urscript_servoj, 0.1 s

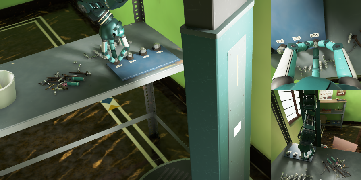R joints 15 20 52 -23 -106 -36, 392 -128 737, 0 0 -100, 93 36 0, 16, tips 0 -16 151, 14 8 151, -14 8 151. Torso joints 752. Base. Camera -648 1034 1566, 54 -65 -54, -81 -57 -12
servoj([0.2657, 0.3556, 0.9159, -0.4045, -1.8420, -0.6245])
rq_move(228)
set_thumb([0.000, -0.016, 0.151])
set_index([0.014, 0.008, 0.151])
set_middle([-0.014, 0.008, 0.151])
set_torso([0.752])
set_base([0.000, 0.000, 0.0000])

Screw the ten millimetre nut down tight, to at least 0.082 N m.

servoj([0.2043, 0.2503, 1.0762, -0.6070, -1.6750, -1.0394])
rq_move(216)
set_thumb([0.000, -0.020, 0.152])
set_index([0.018, 0.010, 0.151])
set_middle([-0.016, 0.009, 0.151])
